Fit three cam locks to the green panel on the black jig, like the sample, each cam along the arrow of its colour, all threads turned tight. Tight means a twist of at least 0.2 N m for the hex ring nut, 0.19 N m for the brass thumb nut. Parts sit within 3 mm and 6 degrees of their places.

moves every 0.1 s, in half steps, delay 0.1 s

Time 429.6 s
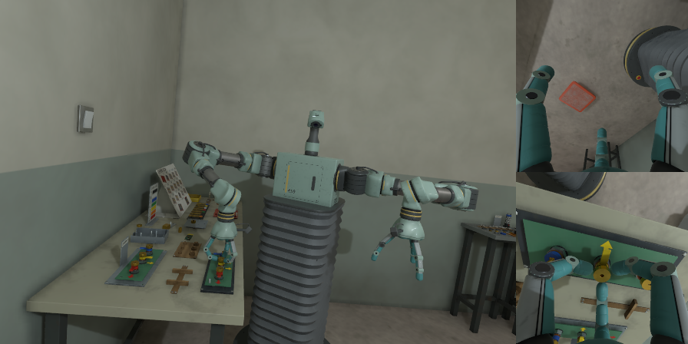C506 R480609498500600500488500401030t500477633i520512633m480512633e439519547 L627583470500600500407500538142t500582647i571459647m429459647e688528504

R500498502
hold
hold
Rt500504500i497498500m503498500
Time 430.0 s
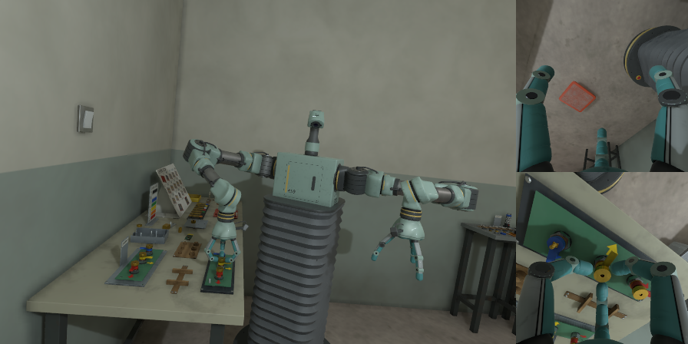C506 R480609498500600500511500401030t500477633i520512633m480511633e439518546 L627583470500600500407499538142t500582647i571459647m429459647e688528504

Rt500505500i496497500m504497500
Rt500505500i495497500m504497500
Rt500504500i495497500m504498500
Rt500500499i498499498m502499498
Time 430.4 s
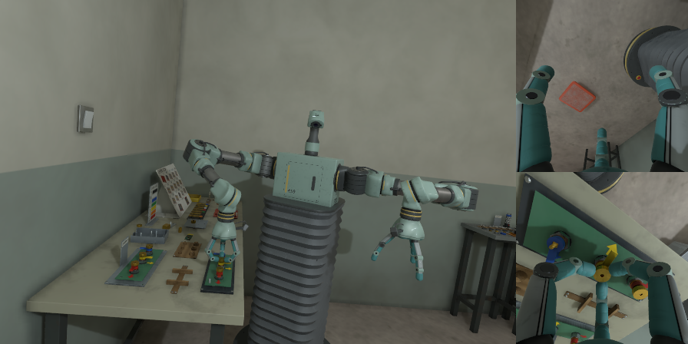C506 R480609498500600500511500401021t500482633i516509634m483509633e439518546 L627583470500600500407499538142t500582647i571459647m429459647e688528504

Rt500504496i492495494m508496494
Rt500507495i489494492m511494492
Rt500506496i490494493
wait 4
R500498504500506500500
R500498504500544500500
R500498504500590500500
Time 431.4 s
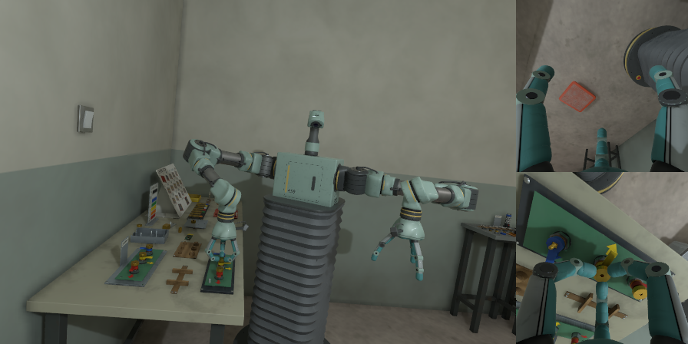C506 R480610498500600500509500400019t500482631i515508632m484509632e439518546 L627583470500600500407499538142t500582647i571459647m429459647e688528504

R500498504500626500500
R500498504498638500500t500506496i489494492m511493493
R500498504498642500500t500508496i487494491m512492492
R500498504500642500500t500509495i486493490m513491491
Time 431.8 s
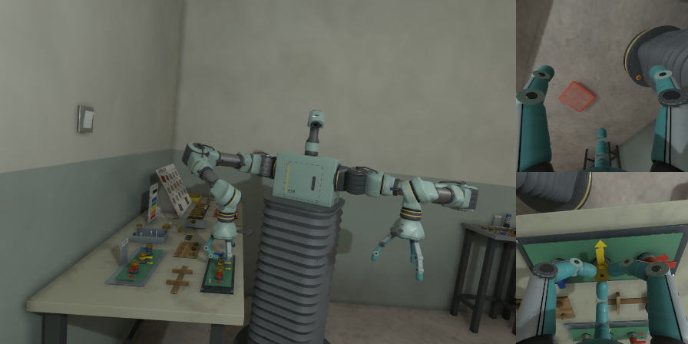C506 R480610498500600500440500420019t500482631i516508632m485509632e438521547 L627583470500600500407499538142t500582647i571459647m429459647e688528504

R500498504500642500500
R500498504500642500500
R500500504500642502500
R500500504500642500500
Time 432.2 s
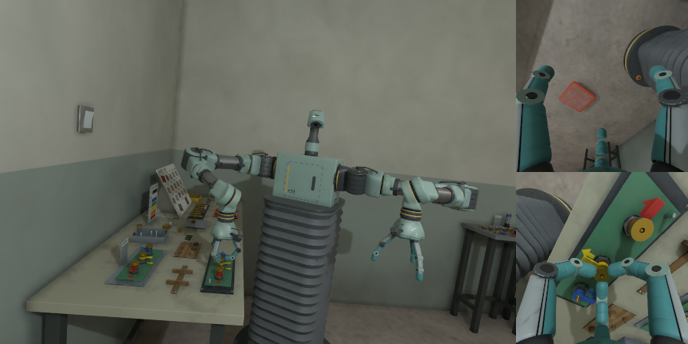C506 R480610498500600500400500495019t500482631i516508632m485509632e437526549 L627583470500600500407499538142t500582647i571459647m429459647e688528504

R500500504500642500500
R500500504500642500500
R500500504500642500500
R500500504500642502500
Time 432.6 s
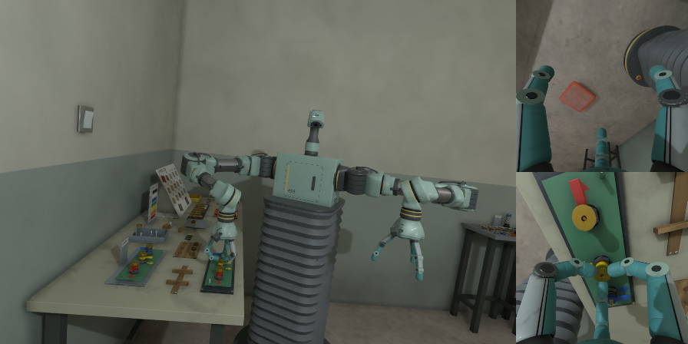C506 R480610498500600500431500573019t500482631i516508632m485509632e436532550 L627583470500600500407500538142t500582647i571459647m429459647e688528504

R500500504500642502500
R500500504500642500500
R500500504500642500500
R500500504500642500500
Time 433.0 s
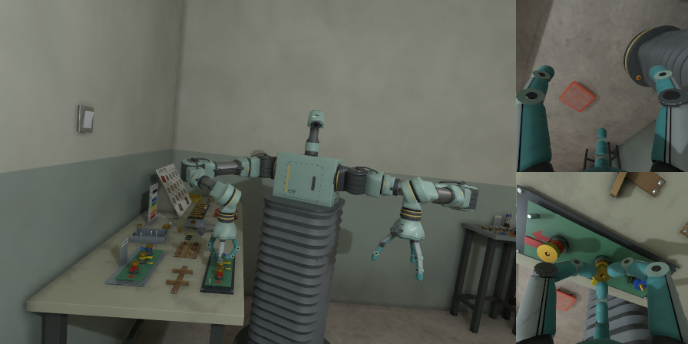C506 R480610498500600500522500597019t500482631i515508632m485509632e435539552 L627583470500600500407499538142t500582647i571459647m429459647e688528504

R500500504500642500500
R500500504500642500500
R500500504500642500500
R500500502500642500500
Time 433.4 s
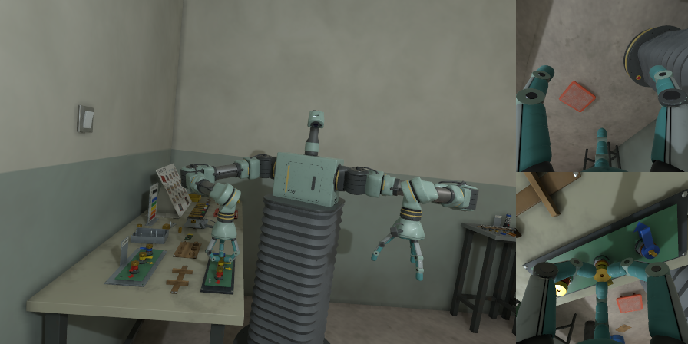C506 R480610498500600500583500555019t500482631i515508632m484509632e436545553 L627583470500600500407499538142t500582647i571459647m429459647e688528504

R500500502500640500500e512550503
R500500502500640500500
R500500502500642500500
R500500502500642500500
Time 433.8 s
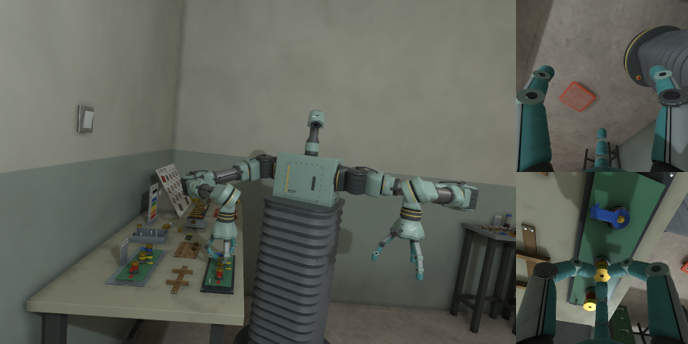C506 R480610498500600500596500472019t500482631i515509632m484509632e437553554 L627583470500600500407499538142t500582647i571459647m429459647e688528504

R500500502500642500500
R500500504500636500500
R500500504500598500500i486494490m513490490
R500500504500552500500
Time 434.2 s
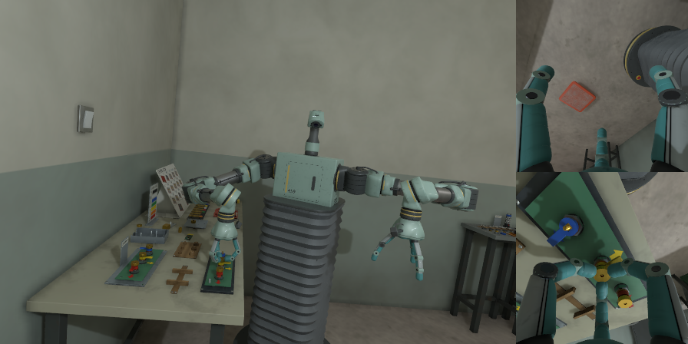C506 R480610498500600500542500409019t500482631i515509632m484509632e439560555 L627583470500600500407499538142t500582647i571459647m429459647e688528504

hold
hold
hold
Rt500505497i492495495m508495495
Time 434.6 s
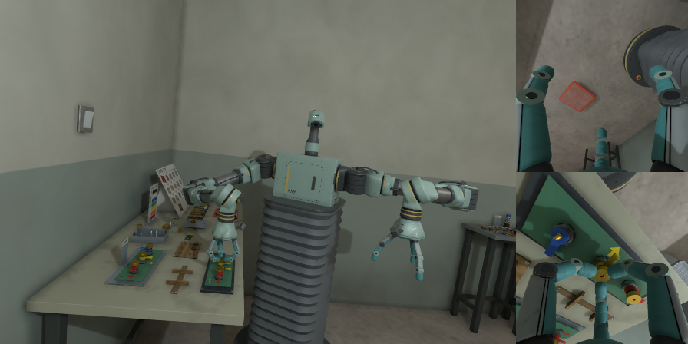C506 R480610498500600500530500405019t500482631i514510632m483508632e440562555 L627583470500600500407499538142t500582647i571459647m429459647e688528504

Rt500501500i499499500m501500500
Rt500499500i501500500m499501500
Rt500497500i503501500m498502500
Rt500496500i503501500m498502500
Rt500496500i503501500m498501500
Rt500498500m498501500
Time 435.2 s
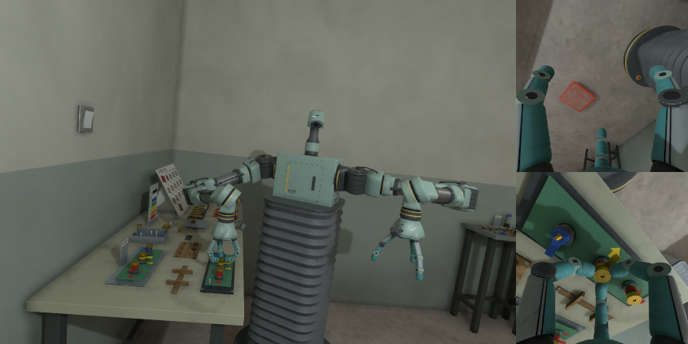C506 R480610499500600500530500405025t500480632i517511632m481510632e440562555 L626583470500600500407500538142t500582647i571459647m429459647e688528504

Rt500499500i502501500m499501500
R500496502500478500500t500499501
R500496502500432500500m500501500
R498496502500388500500i501500500
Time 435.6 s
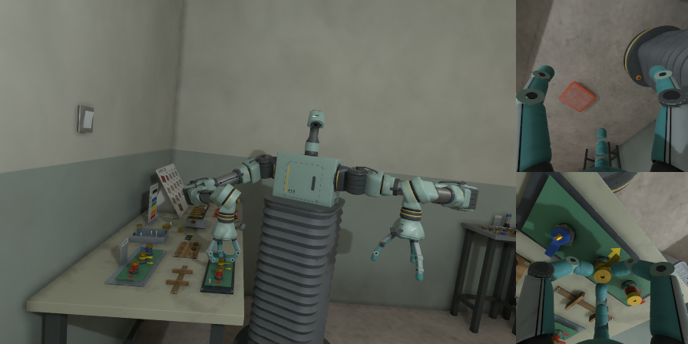C506 R480610499500600500532500405029t500477632i519512632m480511632e440562555 L627583470500600500407499538142t500582647i571459647m429459647e688528504

R498496500500366498500
R500496502500360498500
R500496502500360498500
R500496504500358500500
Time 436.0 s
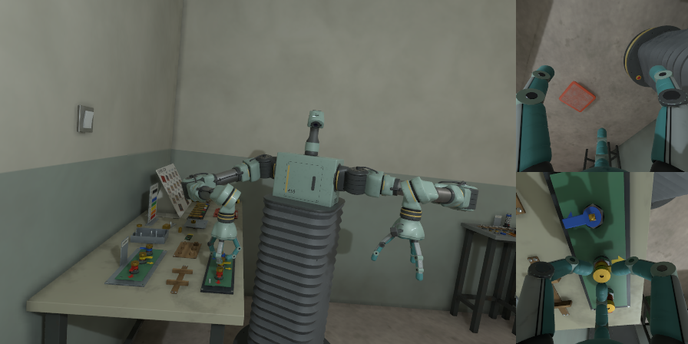C506 R480610498500600501588500452030t500477633i520512633m480511632e438555554 L627583470500600500407500538142t500582647i571459647m429459647e688528504

R500498502500358500500
R500498502500358500500
R500498502500360498500
R498498502500360498500
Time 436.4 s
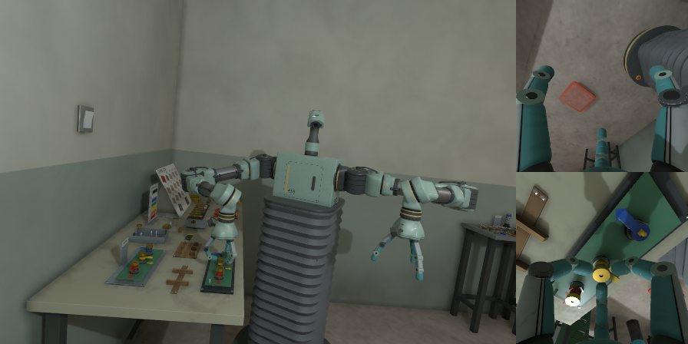C506 R480610499500600501593500536030t500477633i520512633m480511632e436547553 L627583470500600500407500538142t500582647i571459647m429459647e688528504

R498498502500360498500
R498498502500360500500
R500496504498358500500
R500496504498358500500
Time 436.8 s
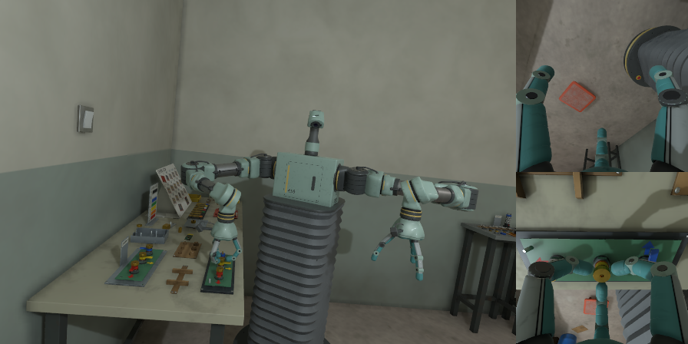C506 R480610498500600501534499594030t500477633i520512633m480511632e436540552 L627583470500600500407500538142t500582647i571459647m429459647e688528504

R500496504500358498500
R500498502500360500500
R500498502500360500500
R500498502500360500500
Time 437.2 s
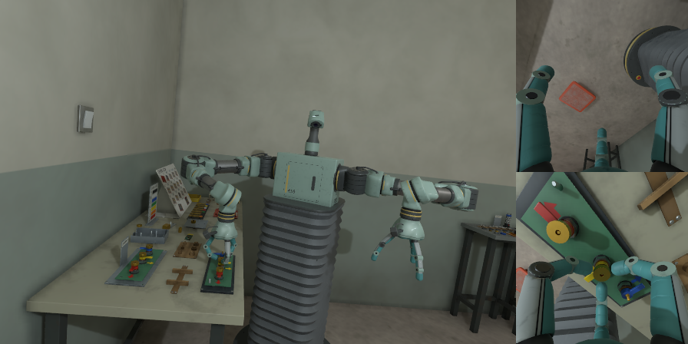C506 R480610499500600500450500586030t500477633i520512633m480511632e436534551 L627583470500600500407500538142t500582647i571459647m429459647e688528504

R500498502500358500500
R500498502500358498500
R500498502500358498500
R500498502500360500500
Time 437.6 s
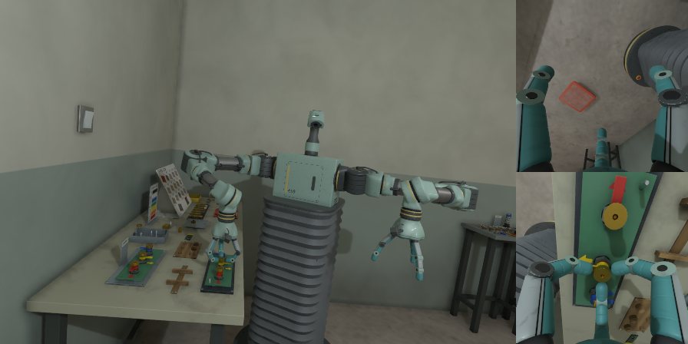C506 R480610498500600500402500518030t500477633i520512633m480511632e437528549 L627583470500600500407499538142t500582647i571459647m429459647e688528504

R498496502500360500500
R500496504500358500500
R500496504500358500500
R500498502500358500500
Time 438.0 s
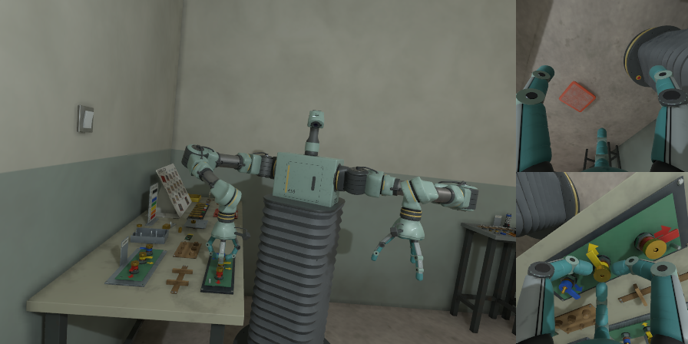C506 R480610498500600500423500437030t500477633i520512633m480511632e438522548 L627583470500600500407499538142t500582647i571459647m429459647e688528504

R500498502500360500500
R498498502500380500500
R500498502500426500500
hold
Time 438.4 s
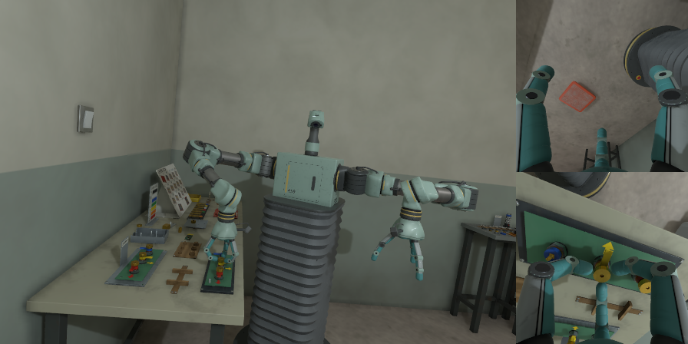C506 R480610498500600500503500400030t500477633i520512633m480511632e439517546 L627583470500600500407499538142t500582647i571459647m429459647e688528504

R500498502
hold
hold
Rt500505500i496497500m504498500
R500498504
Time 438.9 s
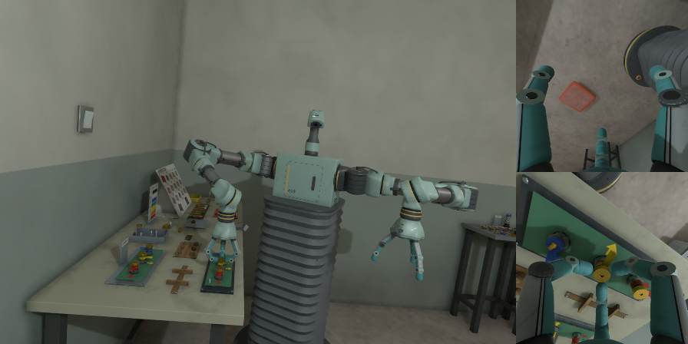C506 R480610498500600500509500400030t500477633i520512633m480511632e440517546 L627583470500600500407499538142t500582647i571459647m429459647e688528504

Rt500505500i496497500m504498500
Rt500504500i496498500m504498500
Rt500500499i498499499m502499499
Rt500504496i492496494m508496494
Rt500508494i487492490m513492490
Rt500510494i486492489m515492489
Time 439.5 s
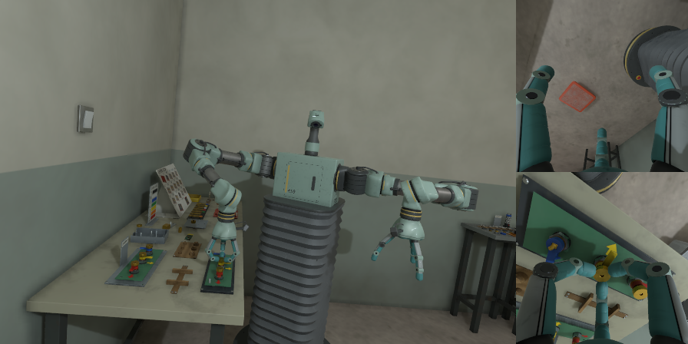C506 R480610498500600500509500400020t500482631i515509632m484509632e440517546 L627583470500600500407499538142t500582647i571459647m429459647e688528504

Rt500509495i487492491m514492491
hold
R500498504
hold
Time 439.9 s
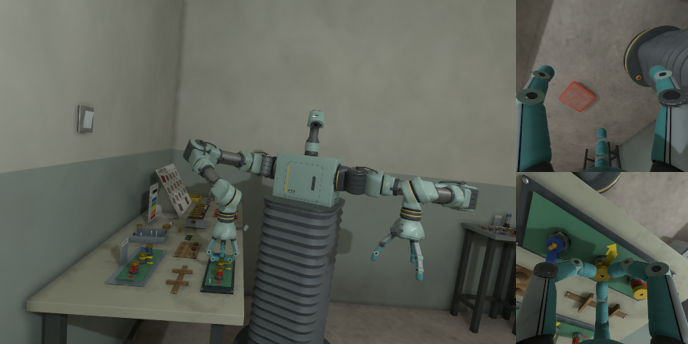C506 R480610498500600500509500400019t500482632i515508632m485509632e440517546 L627583470500600500407499538142t500582647i571459647m429459647e688528504

R500498504500520498500
R500500504500566498500
R500500504500610500500
R500500504500634500500
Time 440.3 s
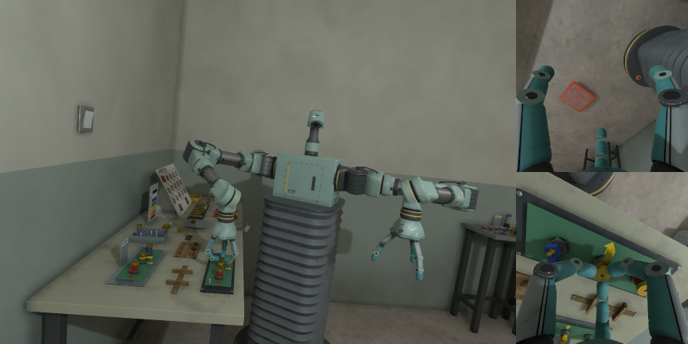C506 R480610498500600500487500401019t500482632i516508632m485510632e439518546 L627583470500600500407499538142t500582647i571459647m429459647e688528504

R500500504500640500500i485494490m512491491
R500500504500642500500
R500500504500642500500
R500500504500642502500
